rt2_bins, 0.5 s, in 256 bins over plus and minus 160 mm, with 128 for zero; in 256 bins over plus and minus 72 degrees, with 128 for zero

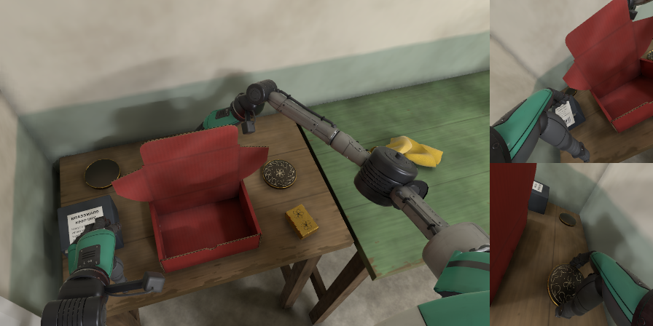R 699 -288 46, -8 11 -99, 84 55 -1, 85, tips 15 -3 125, 24 98 126, 6 98 125, -10 40 59, -21 40 54. L 600 82 169, 13 -19 -97, -83 51 -21, 96, tips 15 12 123, 21 -106 124, 4 -106 125, -13 -107 122, -28 -104 102. Base. Camera 276 137 851, 35 -45 -82, -76 -65 4

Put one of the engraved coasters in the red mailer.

0 56 87 162 129 127 122 68 128 128 128 128 128 128 128 128 128 127 129 127 128 129 127 128 128 128 128 128 128 0 128 128 128 128 128 128 128 128 128 128 128 128 128 128 128 128 128 128
